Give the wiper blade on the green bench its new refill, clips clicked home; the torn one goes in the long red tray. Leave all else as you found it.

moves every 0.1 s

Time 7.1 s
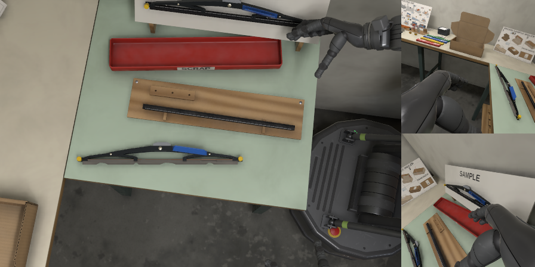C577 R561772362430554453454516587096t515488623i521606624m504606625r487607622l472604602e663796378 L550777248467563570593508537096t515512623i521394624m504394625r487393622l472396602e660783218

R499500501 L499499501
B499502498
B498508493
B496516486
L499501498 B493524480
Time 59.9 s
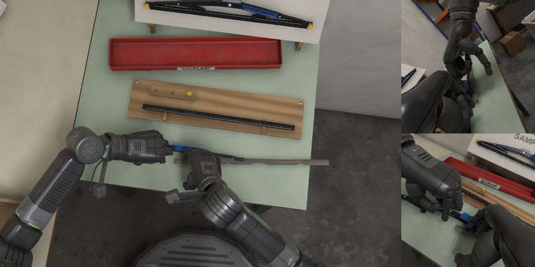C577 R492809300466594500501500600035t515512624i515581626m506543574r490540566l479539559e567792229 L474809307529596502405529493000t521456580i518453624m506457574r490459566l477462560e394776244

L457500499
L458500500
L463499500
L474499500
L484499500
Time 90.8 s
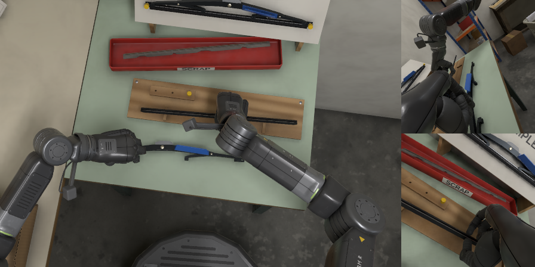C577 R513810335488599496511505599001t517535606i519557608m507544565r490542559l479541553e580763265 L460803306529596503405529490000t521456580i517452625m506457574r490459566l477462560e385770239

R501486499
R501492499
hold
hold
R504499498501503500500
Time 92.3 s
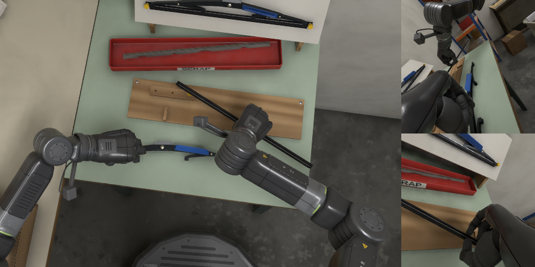C577 R529806328495599510560495580001t517535606i519557608m507544565r490542559l479541553e582767260 L461803306529596503405529490000t521456580i517452625m506457574r490459566l477462560e385770239

R517500492503518498500
R517501491503518498500e498504497
R518502491503518498500
R519502492503517497500
R519503491503517498500
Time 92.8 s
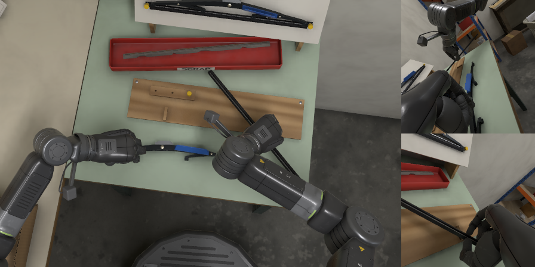C577 R538807324503599516582488556001t517535606i519557608m507544565r490542559l479541553e581770258 L460803306529596503405529490000t521456580i517452625m506457574r490459566l477462560e385770239

R519504491503517498500e500501499
R517505492502517498500e510477517
R518505492502518498500e516452533
R521504493503519498500e512450532
R521505492502518498500e505462523
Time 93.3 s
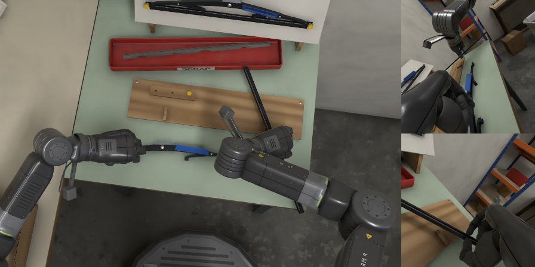C577 R548810320513597519595483526001t517535606i519557608m507544565r490542559l479541553e585756267 L461803306529596503405529490000t521456580i517452625m506457574r490459566l477462560e385770239

R518505492502517498500e500475515
R515506493501514498500e498487508
R510508495501510499500t500502500i501495497e497495504
R506513497e497499502
R503516499e496502501
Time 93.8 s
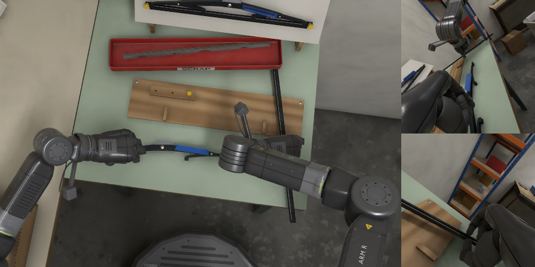C577 R555814317519596518598480505001t517534606i519557608m507544565r490542559l479541553e585750271 L461803306529596503405529490000t521456580i517452625m506457574r490459566l477462560e385770239

R501514499
R500509499
R500503499500500500500
hold
hold
Ri501496497
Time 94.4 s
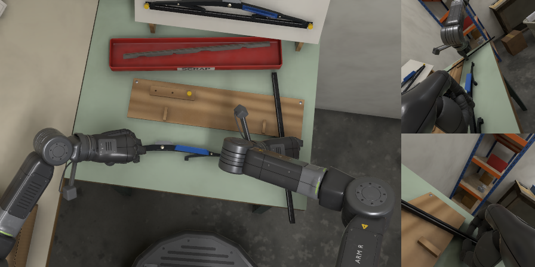C577 R555819317519596518598479505002t517534606i519557608m507544565r490542559l479541553e584751271 L461803306529596503405529490000t521456580i517452625m506457574r490459566l477462560e385770239

Rt500501500i500499499
Rt500499500i500501500
Rt500498500i500501500
Rt500498500i500502500
Rt500497500i500503500
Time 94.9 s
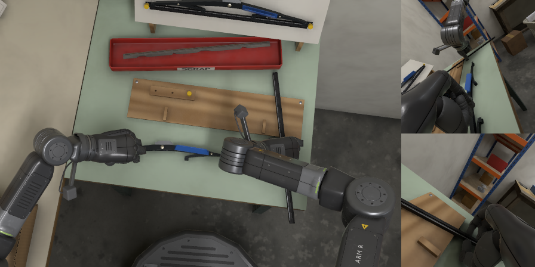C577 R555819317519596518598479505004t517532606i519558608m507544565r490542559l479541553e584751271 L461803306529596503405529490000t521456580i517452625m506457574r490459566l477462560e385770239

Rt500498500
Rt500501500i499503500m500499504r500500502l500500502
Rt500499500i499504499m500500506l500500503
Rm500499507r500497504
Rt500499500m500500505r500498504l500500503
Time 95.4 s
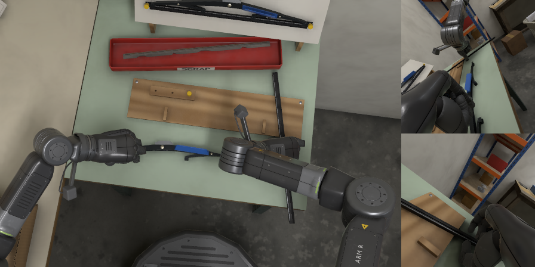C577 R555819317519596518598479505008t517530606i518564608m507544571r490541561l478540556e584751271 L461803306529596503405529490000t521456580i517452625m506457574r490459566l477462560e385770239

hold
R501498499t500499500i500501500m500500502r500500502
R501491499r500500502l500500501
R500483500t500498500i500501500
R500484500499495500500t500499500r500501502l501499502
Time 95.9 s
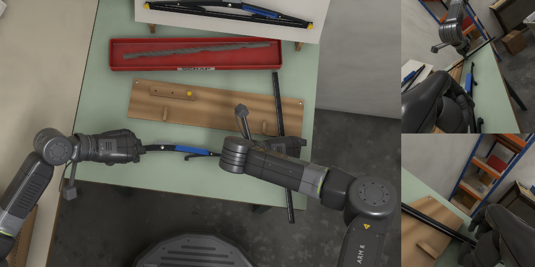C577 R555816317519596518598479505010t517529606i518565608m507543574r490539565l478540558e585750271 L461803306529596503405529490000t521456580i517452625m506457574r490459566l477462560e385770239

R500489499498489499500
R500494499498485498500
R500496500498481498500e512487500
R500496500497474498500e517483498
R500495499496467497500e523480495
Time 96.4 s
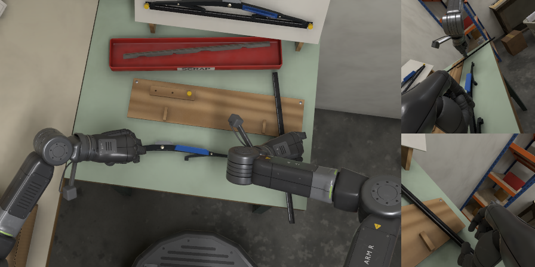C577 R554812317516597520590477536011t517528606i518565608m507543574r490540566l479539560e591744271 L461803306529596503405529490000t521456580i517452625m506457574r490459566l477462560e385770239

R500495499495463497500e526478492
R500496500495462497500e527477490
R500495500496463497500e527475488
R499496500496463497500
R500497500497463500500
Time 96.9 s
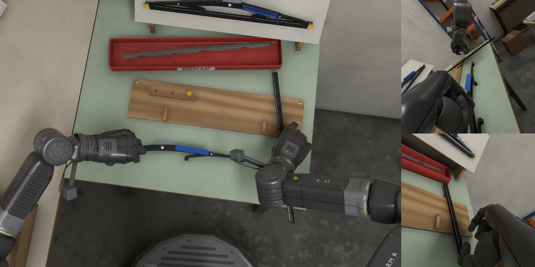C577 R554810318509598520545478587011t517528606i518565608m507543574r490540566l479539560e604732265 L461803306529596503405529490000t521456580i517452625m506457574r490459566l477462560e385770239

R502498499499462503500e533481472
R503498499500463505500
R503499500500462505500
R503499500500462505500e520484477
R502499501500463506500
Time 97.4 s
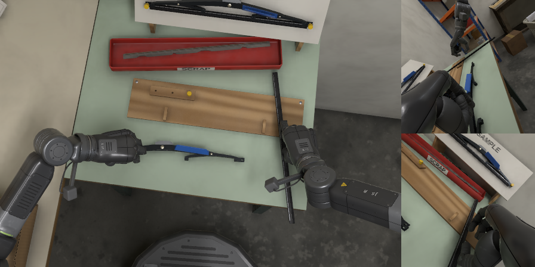C577 R554810317490598518479480596011t517528606i518565608m507543574r490540566l479539560e618723251 L461803306529596503405529490000t521456580i517452625m506457574r490459566l477462560e385770239

R502499502500463506500
R502500502500462505500
R502502502500462503500
R501503502501463501500
R500504501501463501500e485511518
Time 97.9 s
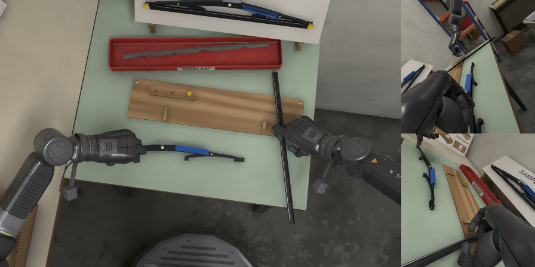C577 R554811318475597506424477561011t517528606i518565608m507543574r490540566l479539560e617721253 L461803306529596503405529490000t521456580i517452625m506457574r490459566l477462560e385770239

R500504501501462501500
R500504500501463500500
R499502501501466500500
R499501500500477500500
R499500499499488500500
